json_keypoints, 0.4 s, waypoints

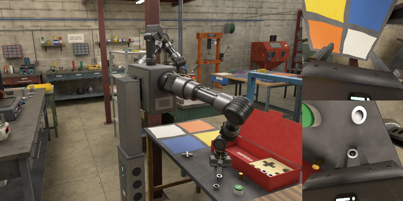R 246 -445 26, 0 0 -100, -88 48 0, 29. L 421 240 321, 0 0 -100, -100 6 0, 110. Base. Camera -575 -1353 773, 40 88 -25, 91 -42 -3
{"right": {"points": [246.5, -445.0, 146.5, 267.4, -456.3, 26.3, 224.6, -432.9, 26.6]}, "left": {"points": [421.1, 240.3, 440.9, 356.2, 243.7, 320.9, 486.0, 236.3, 320.9]}, "base": [0.0, 0.0, 0.000]}

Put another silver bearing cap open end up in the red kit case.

{"right": {"points": [360.7, -492.6, 241.0, 369.1, -497.0, 121.0, 351.3, -487.3, 121.1]}, "left": {"points": [421.0, 240.4, 440.9, 356.2, 243.8, 320.9, 486.0, 236.4, 320.9]}}
